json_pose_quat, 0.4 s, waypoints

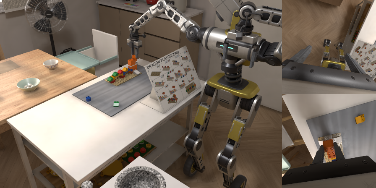R 38 -725 139, 0 0 -100, 1 100 0, 30. L 309 146 446, 0 0 -100, 0 -100 0, 110. Base. Camera 1360 556 924, -63 -58 -52, -67 74 -1
{"right": {"position": [0.038, -0.725, 0.139], "rotation": [0.000, -0.005, -1.000, -0.002], "gripper": 0.030}, "left": {"position": [0.309, 0.146, 0.446], "rotation": [0.000, 1.000, 0.000, 0.000], "gripper": 0.110}, "base": [0.000, 0.000, 0.000]}

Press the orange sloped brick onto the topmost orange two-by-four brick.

{"right": {"position": [0.037, -0.725, 0.138], "rotation": [0.001, 0.001, -1.000, -0.001], "gripper": 0.000}}
